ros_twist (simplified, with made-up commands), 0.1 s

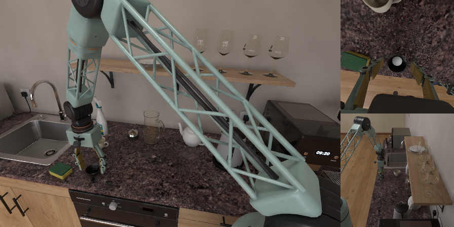R 735 -364 52, -1 0 -100, -100 0 1, 105. Base. Camera 272 209 714, 11 -88 -46, -99 -15 5

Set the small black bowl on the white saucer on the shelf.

twist: {linear: {x: -0.006, y: 0.001, z: -0.015}, angular: {x: 0.00, y: 0.00, z: 0.00}}
gripper: {position: 0.105}
cmd_vel: {linear: {x: 0.000, y: 0.000}, angular: {z: 0.00}}
